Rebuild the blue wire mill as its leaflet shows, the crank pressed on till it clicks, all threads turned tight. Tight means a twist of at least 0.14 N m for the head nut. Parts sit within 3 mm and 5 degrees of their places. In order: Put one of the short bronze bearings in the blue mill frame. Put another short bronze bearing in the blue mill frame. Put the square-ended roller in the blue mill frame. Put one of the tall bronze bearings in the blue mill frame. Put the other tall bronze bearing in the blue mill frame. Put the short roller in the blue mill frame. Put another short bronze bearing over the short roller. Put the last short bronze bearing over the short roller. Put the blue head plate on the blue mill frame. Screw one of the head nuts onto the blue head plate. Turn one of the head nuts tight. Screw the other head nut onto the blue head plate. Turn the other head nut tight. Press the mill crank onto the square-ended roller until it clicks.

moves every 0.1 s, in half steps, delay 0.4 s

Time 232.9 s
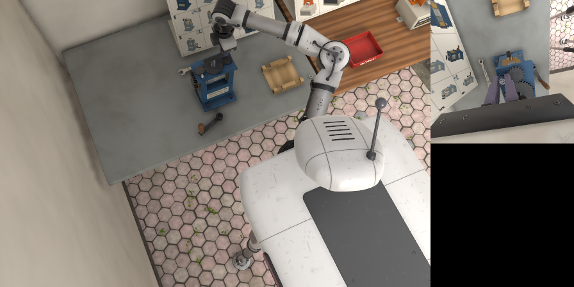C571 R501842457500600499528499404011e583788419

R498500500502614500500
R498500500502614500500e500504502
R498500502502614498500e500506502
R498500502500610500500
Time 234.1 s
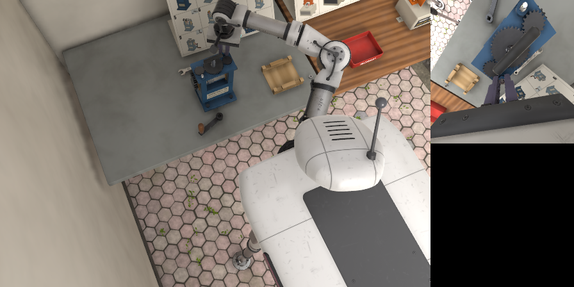C571 R501842457500600499404500528011e583788419

hold
R500500500500500500500
hold
hold
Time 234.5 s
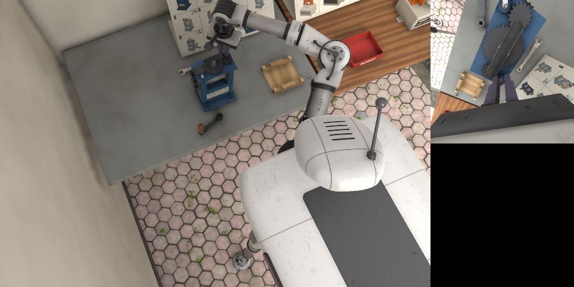C571 R501842457500600499409500542011e583787418

hold
R500500500500500500510
R500500500500500500509
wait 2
R500498500500500500511
R500476500
R502450500500498500500
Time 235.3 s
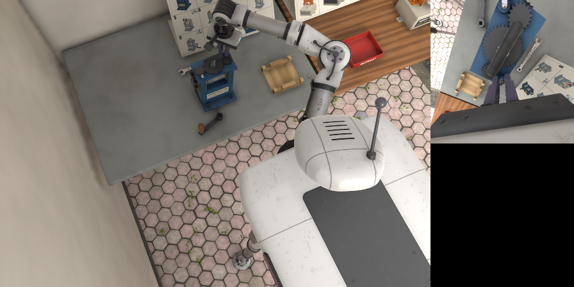C571 R501842457500600499409500542019e583787418

R520448502500478500500
R546472502500454500500
R578512504500436500500
R602544502500428500500
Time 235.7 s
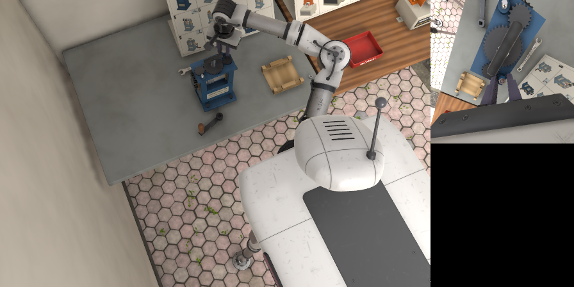C571 R501840457500600499409500542020e583786418

R614564503498426500500
R616568503498426500500
R616568503500426500500
R616566501500426500500
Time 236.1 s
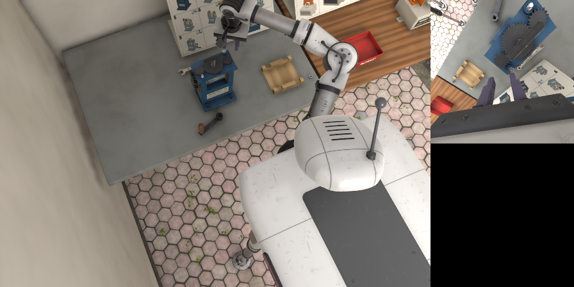C571 R512836458500600500400500510031e594788414

R616566501500426500500
R616566503500426500500
R616566505500426500500
R616566503500426500500
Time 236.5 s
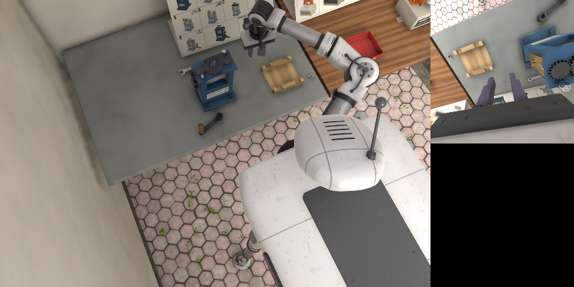C571 R533848459500600499406500465031e608797408

R616566503500426500500
R616566503500426500500
R610566503500428498500
R600568502500432500500
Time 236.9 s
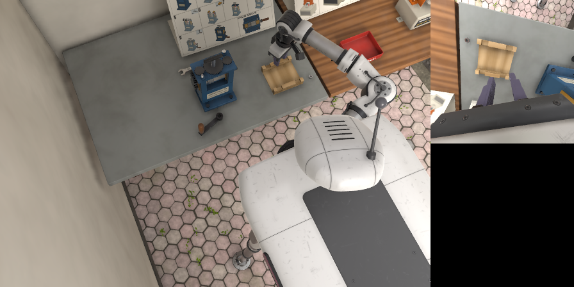C571 R560863460500600500442500419031e625810394

R568572501500454500500
R534574501500480500500e505544488
R508568501
R500556500
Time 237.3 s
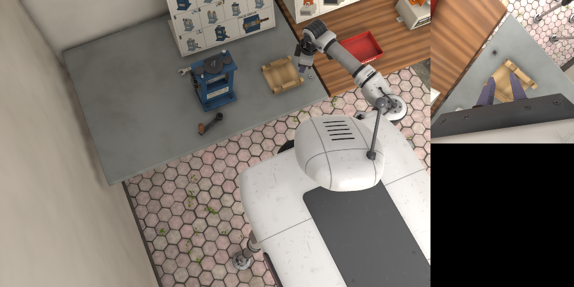C571 R583877461500600500489500401031e632818383

R498532500
R498514500
hold
hold
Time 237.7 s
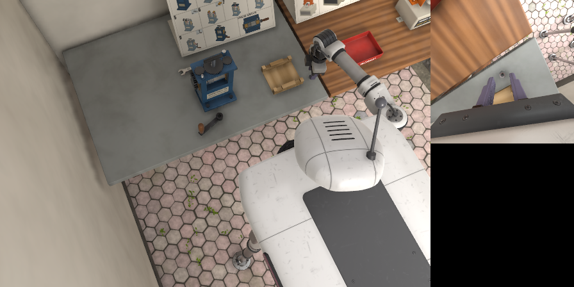C571 R590890461500600499503499400031e633824381

R500502500500506500500
R502506500500512500468
R502506500500510500500
hold
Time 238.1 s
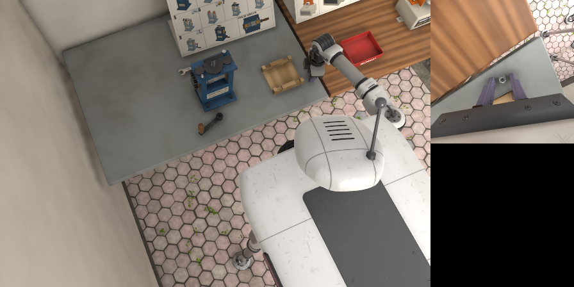C571 R590894461500600500503500400031e632826381

hold
hold
hold
hold
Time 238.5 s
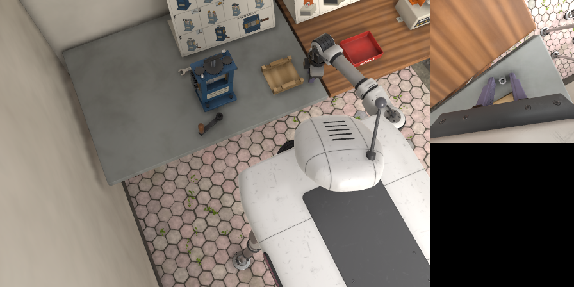C571 R590895461500600500498500400031e632827381

hold
R498472498
R490444495500496500500
R464426480500476500500
